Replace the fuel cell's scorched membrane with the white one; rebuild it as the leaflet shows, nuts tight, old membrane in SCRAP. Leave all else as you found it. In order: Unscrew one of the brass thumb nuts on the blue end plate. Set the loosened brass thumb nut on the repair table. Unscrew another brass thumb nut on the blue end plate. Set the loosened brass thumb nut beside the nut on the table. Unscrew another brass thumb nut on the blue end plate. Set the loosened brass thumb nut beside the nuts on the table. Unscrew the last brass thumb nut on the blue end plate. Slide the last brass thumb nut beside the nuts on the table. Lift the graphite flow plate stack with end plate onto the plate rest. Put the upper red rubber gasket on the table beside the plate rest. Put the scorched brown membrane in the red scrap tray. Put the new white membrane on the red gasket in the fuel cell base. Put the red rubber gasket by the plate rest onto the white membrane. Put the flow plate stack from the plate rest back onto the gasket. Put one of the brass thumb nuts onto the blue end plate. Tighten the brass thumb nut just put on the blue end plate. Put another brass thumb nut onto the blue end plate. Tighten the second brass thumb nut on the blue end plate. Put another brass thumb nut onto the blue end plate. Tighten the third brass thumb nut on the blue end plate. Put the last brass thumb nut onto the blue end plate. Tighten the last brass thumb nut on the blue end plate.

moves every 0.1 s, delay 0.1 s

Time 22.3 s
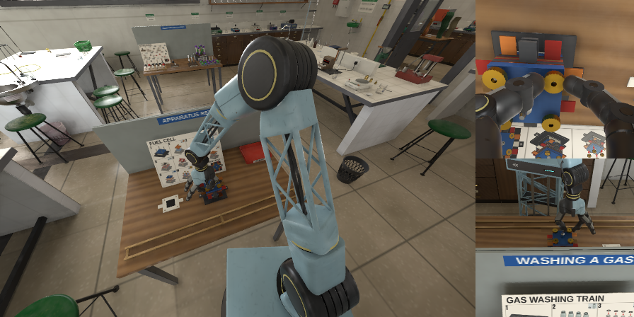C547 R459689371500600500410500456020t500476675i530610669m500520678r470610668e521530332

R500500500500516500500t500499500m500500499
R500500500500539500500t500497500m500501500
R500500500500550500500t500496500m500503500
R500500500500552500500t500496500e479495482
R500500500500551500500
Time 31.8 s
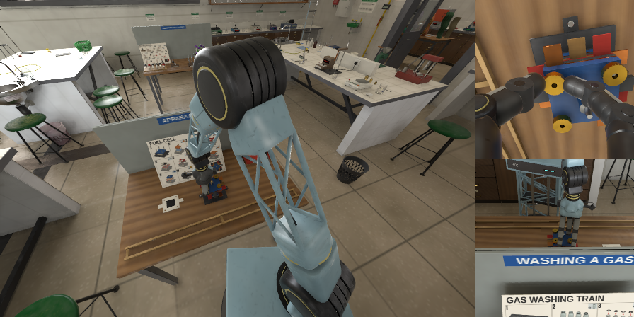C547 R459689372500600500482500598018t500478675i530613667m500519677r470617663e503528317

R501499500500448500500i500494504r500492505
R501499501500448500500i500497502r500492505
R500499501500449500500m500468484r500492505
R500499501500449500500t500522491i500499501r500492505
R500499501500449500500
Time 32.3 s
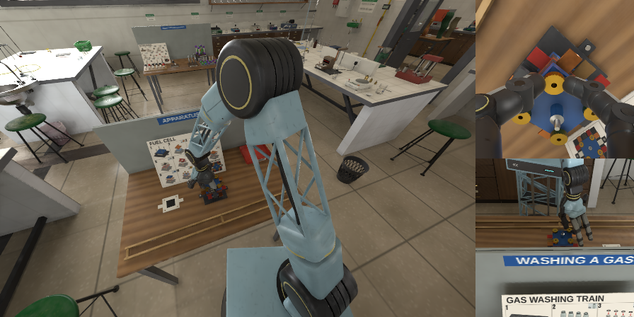C547 R459689372500600500410500545018t500478675i530608670m500519677r470605671e511528324

R500499501500448500500t500516494m500477490r500497501
R500499501500448500500t500505499i500500499m500493498r500502498
R500499501500452500500t500499500i500501499m500500501r500505497
R500499501500471500500m500501500
R500500500500494500500t500499499
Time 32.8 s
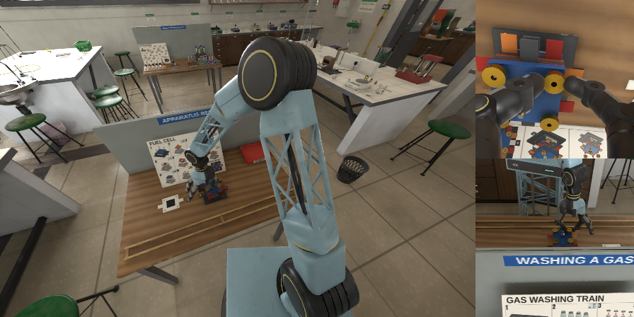C547 R459689372500600500412500453020t500477675i530606671m500520678r470602673e521530332

R500501499499521500500t500499500m500500499
R500500500499542500500t500497500m500501499
R500500500500551500500t500497500m500502499
R500500499500552500500e479495481
R501500499500551500500
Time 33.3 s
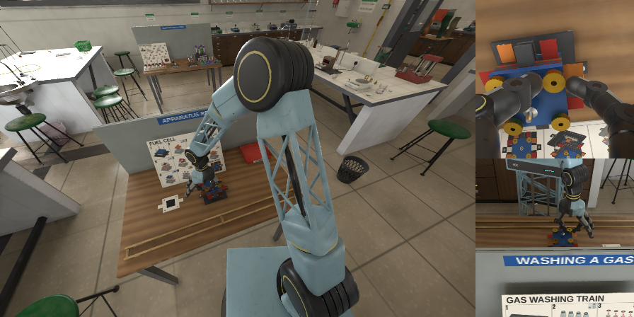C547 R459689372500600500400500493025t500474675i530608670m500522677r470605671e517529329

R500499500500551500500i500507495m500502501r500508495
R500500500500552500500i500512491m500502501r500514491
R500500500500553500500t500499501i500516487r500519486
R500500500500553500500t500502501m500498501
R500499500500552500500t500503501m500496501
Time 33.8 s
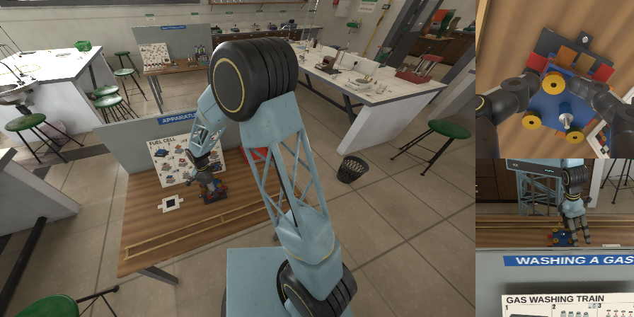C547 R459689372500600499438500579028t500473675i530618663m500524677r470617663e507528321

R500499500500537500500t500504500
R500500500500516500500m500499500
R501500500t500511496i500497503m500484493r500498501
Rt500520492i500495505m500469485r500495505
Rt500522491i500493506m500468484r500492506
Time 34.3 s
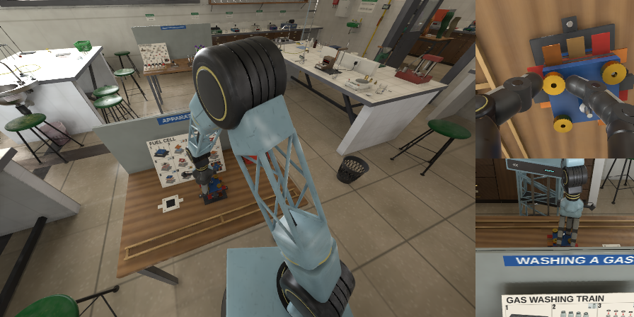C547 R459689372499600500488500599022t500475676i530624657m500521678r470624658e502527316

R500499500500485499500t500518493i500492506m500473488r500492506
R501499500500464500500t500515495i500492506m500477491r500492506
R501499500500451500500t500513495i500492506m500479491r500492505
R501499500500448500500t500512496i500492505m500481493r500492505
R501499500500448500500t500511497i500492505m500483494r500492505
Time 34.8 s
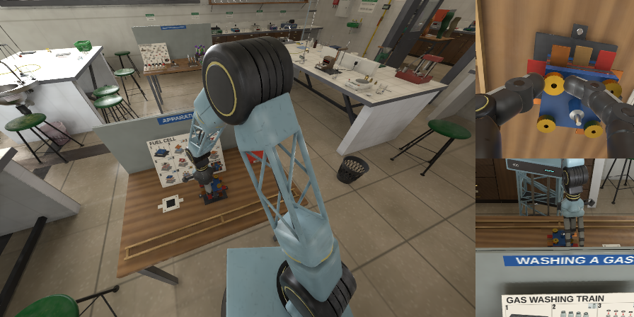C547 R459689372500600500447500585020t500477675i530613666m500520677r470613666e506527320

R501499501500448500500t500510496i500492505m500484494r500492505
R501500501500448500500t500510497i500492505m500485495r500492505
R500500501500448500500t500509497i500492505r500492504
R500500501500448501500t500505498i500497502m500491497r500497502
R500500501500448501500t500501500i500503498m500498500r500503498
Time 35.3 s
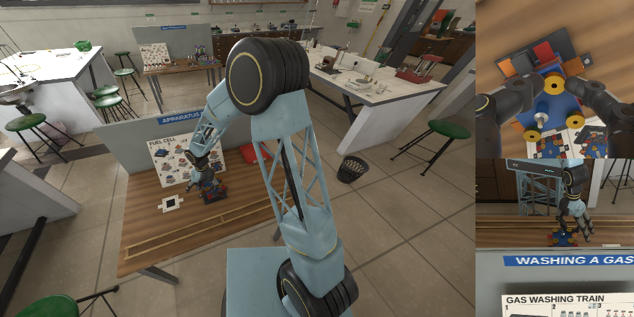C547 R459689372501600500400501504020t500477675i530601674m500520678r470601673e515529328

R500500501500455500500t500499500i500506496m500501500r500506497
R500500501500475500500i500505497
R500500501500499500500t500499500
R500500500500525500500t500499500m500501500
R500500499500544500500t500497500m500503500
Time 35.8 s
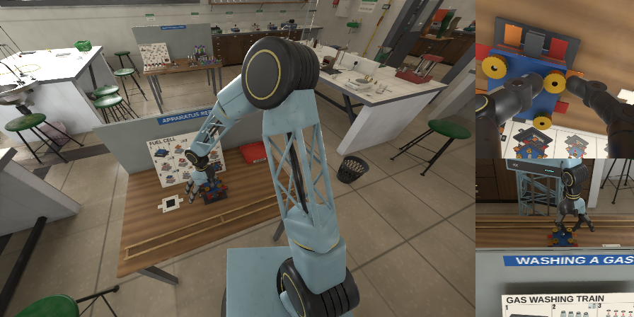C547 R459689372500600500414500449023t500475676i530606671m500522678r470605671e522530333

R500500499500551500500
R500500500500552500500i500505497r500505497
R500499500500552500500i500512492m500502500r500512492
R500500500500551500500i500514490r500515490
R500500499500552500500i500512490r500513490
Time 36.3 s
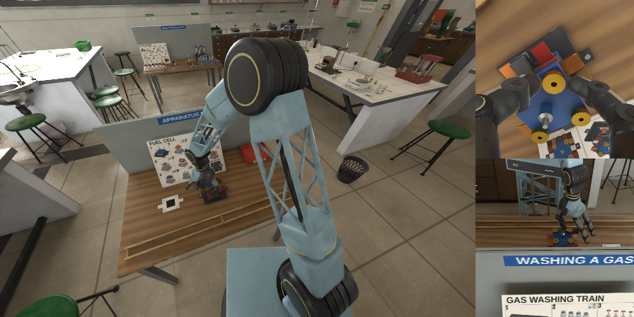C547 R459689372500600500406500535029t500472676i530610668m500525678r470610668e513528325

R500500500500553500500t500501500i500509492m500498500r500510492
R500499500500553500500t500505500m500495500
R500499500500551500500
R500500499500533500500t500505500m500495500
R500500500500509500500t500502499i500500501m500497499r500500499
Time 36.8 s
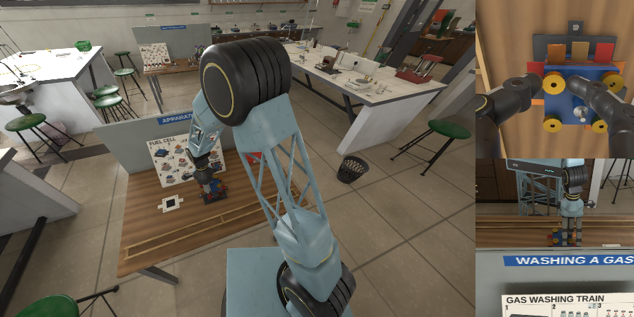C547 R459689372500600500477500597024t500475676i530624657m500522678r470624658e503527317

R501500500500480500500t500504498i500497503m500492497r500497502
R501500500500458500500t500508497i500493506m500487495r500493506
R500500500500448500500i500493506m500487495r500492506
R500500500500446500500t500509497i500492506m500487495r500492506
R500500500500447500500i500492506r500492506
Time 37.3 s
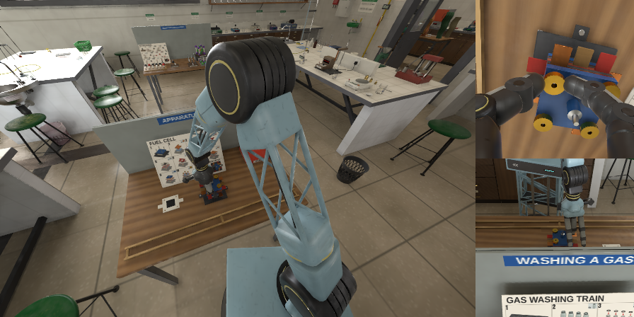C547 R459689372500600500441500581019t500477675i530619662m500520677r470619662e507528321

R501499500500448500500i500492506r500492505e515501513
R500499500500448500500i500492505r500492505
R500500500500449500500t500508498i500493504m500488496r500493504
R501501501500449500500t500503499i500499500m500495498r500501500
R500500501500449501500t500499500i500505497m500501500r500505497
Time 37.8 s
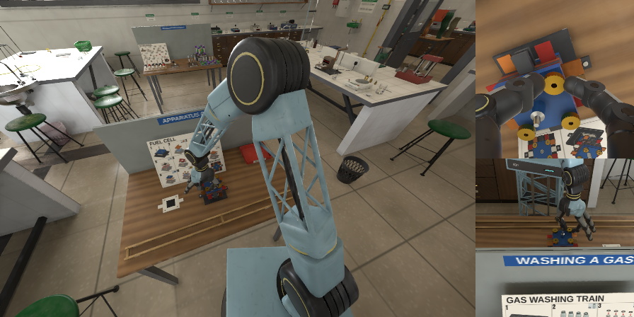C547 R459689372501600500400501496019t500477675i530607670m500520677r470607669e516529328

R500499501500463501500
R500500501500484500500t500499500
R500500500500511500500t500499500m500501500
R500500499500535500500t500498500m500501500
R500500499500548500500t500497500m500502500
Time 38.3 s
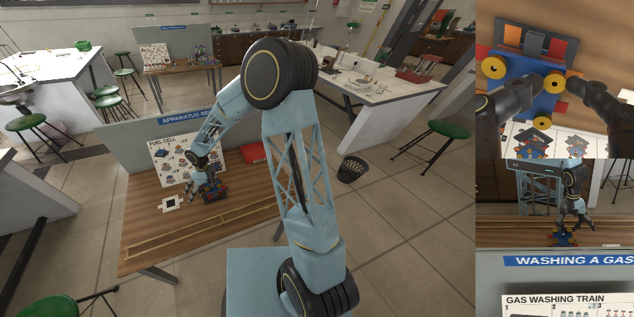C547 R459689372500600500412500452023t500476675i530612667m500522678r470612667e521530332

R500500500500552500500
R500499500500552500500i500504497m500502500r500504498
R500499500500551500500i500507495m500502500r500507495
R500500499500551500500i500509493m500502500r500508494
R500500500500552500500t500499500i500508494r500506495
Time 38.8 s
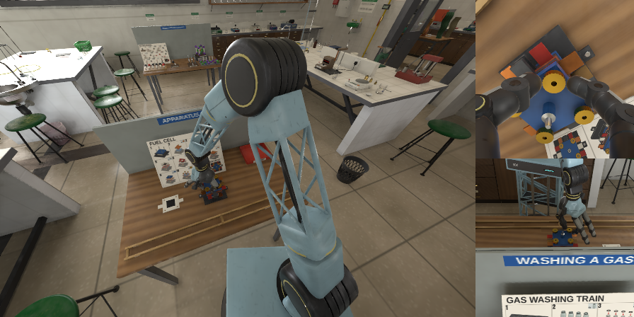C547 R459689372500600500409500542028t500473675i530615665m500524678r470617664e512528325

R500500500500553500500t500502500i500506494m500498500r500508493
R500500500500554500500t500504500i500504496m500496500
R500500500500545500500
R500499499500524500500t500504500m500496500
R501499500500498500500t500501500i500500501
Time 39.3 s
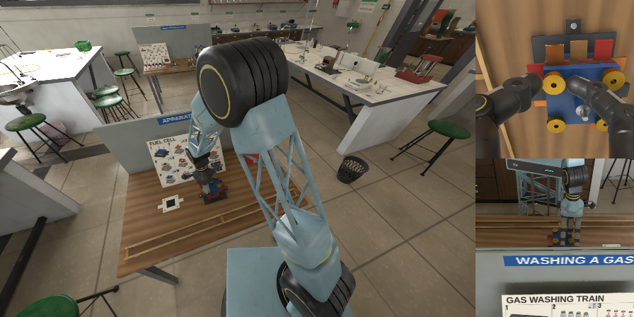C547 R459689372500600500481500598024t500475675i530624657m500522678r470622660e503528317

R501500500500470500500t500504499i500497503m500493498r500500499
R500500500500452500500t500507497i500493506m500488495r500496503
R500500500500446500500t500508497i500493506m500487495r500492506
R500500500500446500500t500510497i500492506m500487495r500493505
R501500500500448500500i500492506r500496503
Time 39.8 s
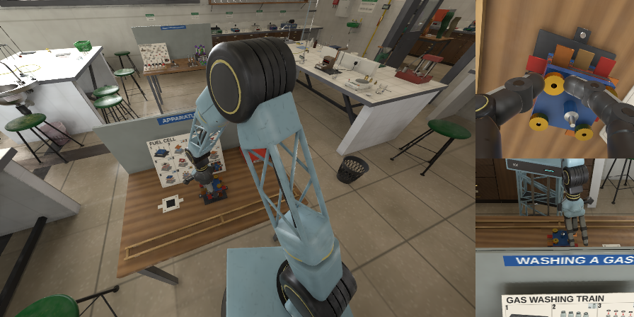C547 R459689372500600500434500575019t500477675i530619661m500519677r470614666e508528321

R501500500500449500500i500492506r500499501
R500500501500449500500i500492505m500487496
R500500501500449500500t500506498i500496503m500491497r500501499
R500499501500449500500t500502499i500502499m500497499r500499500
R500499501500452501500t500499500i500505496m500501500
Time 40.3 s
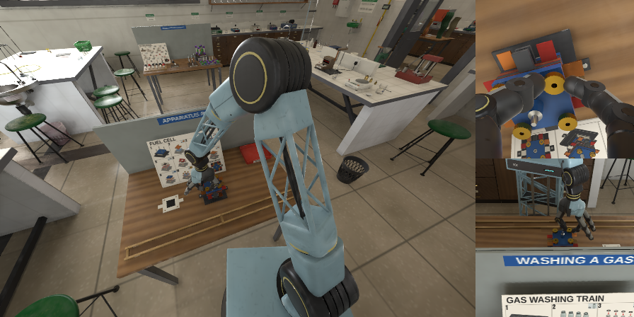C547 R459689372500600500400500498019t500477675i530609669m500520677r470609670e517529329

R500500501500471501500i500504497r500498501
R500500500500494500500t500499500m500501500r500497502
R500500499500518500500t500499500
R500500500500536500500t500497500m500502500r500498502
R500500500500544500500t500497500
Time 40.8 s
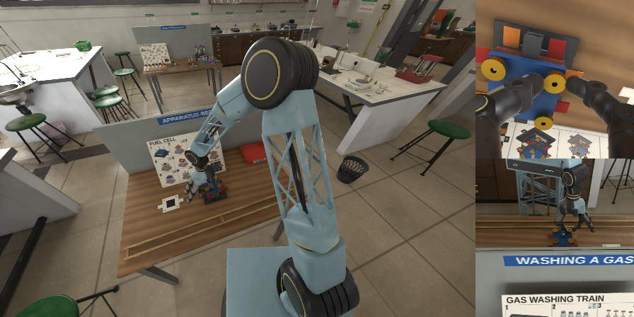C547 R459689372500600500411500455023t500476675i530614666m500522678r470605672e521530332

R500500500500545500500t500498500r500500501
R500500500500545500500i500505497m500502500r500510493
R500499500500542500500t500499500i500507495r500514490
R500500500500526500500i500508494m500502500r500511492
R500500499500509500500i500506495r500513490
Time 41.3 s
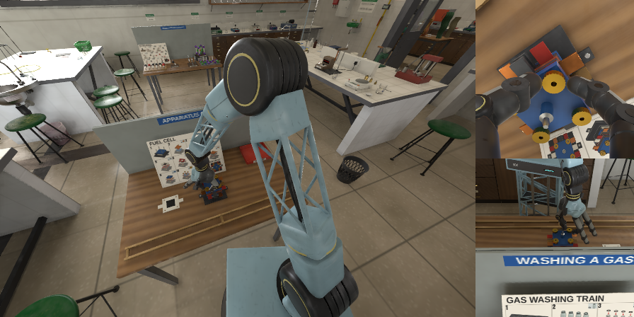C547 R459689372500600500406500535028t500473675i530618663m500524678r470610669e513528326

Rt500499500r500509492
Ri500503497
R500500500t500501500m500499500r500504496
Rt500504500m500496500
hold
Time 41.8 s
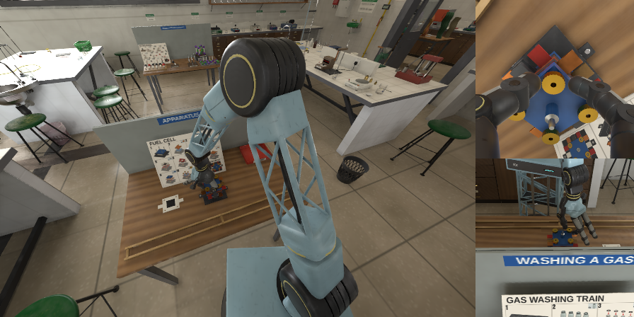C547 R459689372500600500409500542030t500472675i530623659m500526678r470623658e512528325

Rt500504500m500496500
Rt500504500m500496500
Rt500502499i500502498m500497499r500499501
Rt500505498i500499500m500493497r500495504
Rt500508497i500495504m500488495r500493506
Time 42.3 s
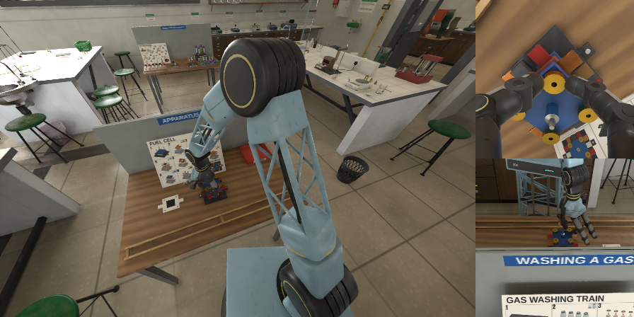C547 R459689372500600500409500542022t500476676i530621660m500521678r470624657e512528325

Ri500493505r500492506
R500499500t500509497i500494504m500488496r500492506
R500498500i500496503r500492506
R500496500i500499500r500492505
R500495500r500492505
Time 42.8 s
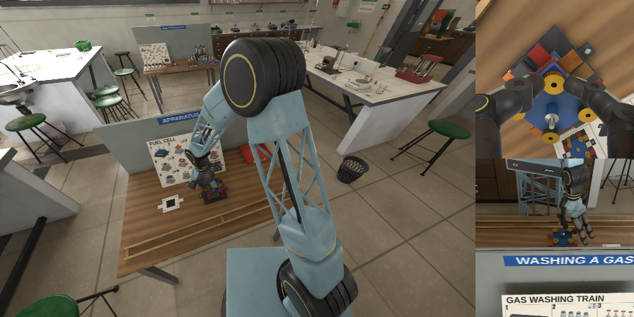C547 R459689372500600500409500542019t500477675i530607671m500519677r470613666e512528325

R501493500i500501499r500492505
R501492500r500492505
R500494500r500492504
Rr500492504
Rr500493504
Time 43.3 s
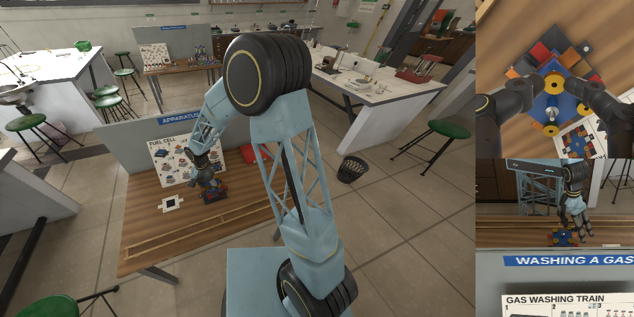C547 R459686372500600500409500542019t500477675i530603673m500520677r470601673e513526323

hold
R501497500500501500500
R505488502500504500500
R511479504500508500500
R524478509500511500500
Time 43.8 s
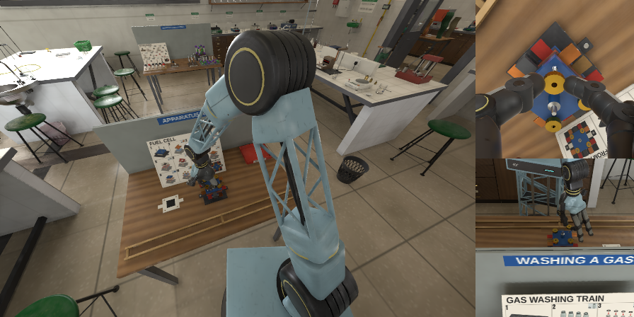C547 R461683372500600500411500546019t500477675i530603673m500520677r470595676e515525322

R537483514499511500500
R544493516499510500500e518493496
R546502517500510500500
R545509517500511500500
R545513518500511500500
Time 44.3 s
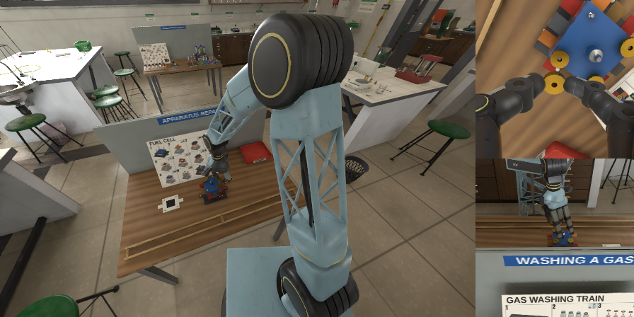C547 R481678380500600500422500562019t500477675i530603673m500520677r470595676e524521318

R544516517500510499500
R543518516500510499500
R543520516500511500500
R543522516500511500500
R541523515501510499500
